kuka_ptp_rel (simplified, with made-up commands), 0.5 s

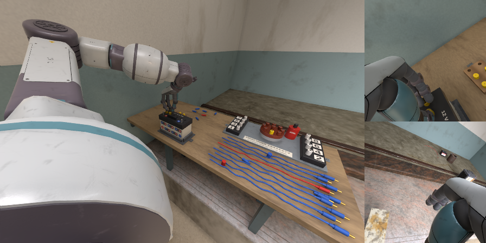R joints 115 39 -44 99 57 -106 42, 804 -215 359, 0 0 -100, 100 -1 0, 119, tips 21 -14 152, 30 130 154, 6 130 155. L joints 73 118 -51 116 74 -97 126, 364 775 164, -1 3 -100, 50 -86 -4, 16, tips 21 -39 153, 34 -74 154, 10 -77 155. Torso joints 344. Base. Head 70 31. Camera 192 84 496, 29 80 -52, 94 -34 0

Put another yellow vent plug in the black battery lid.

L: PTP_REL {A1 -0.53, A2 -1.97, A3 0.24, A4 -8.29, A5 -4.49, A6 10.35, A7 -18.36}
L: GRIP(16.4)
L: SET_index({index_x -0.1, index_y -1.2, index_z 0.0})
L: SET_middle({middle_x 0.1, middle_y 0.4, middle_z -1.0})
